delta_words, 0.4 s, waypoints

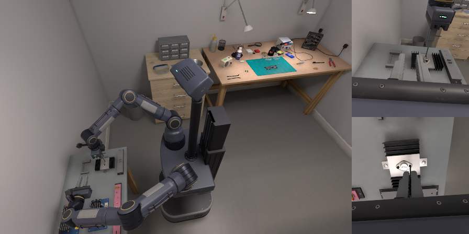R -488 1061 585, 0 100 0, -18 0 98, 2. L -528 1007 415, -18 25 95, 98 0 18, 20. Base. Camera 1150, 0 75 66, 100 0 0

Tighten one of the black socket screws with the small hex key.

R down 4 tipaway 0 close 2 L right 0 B500500500
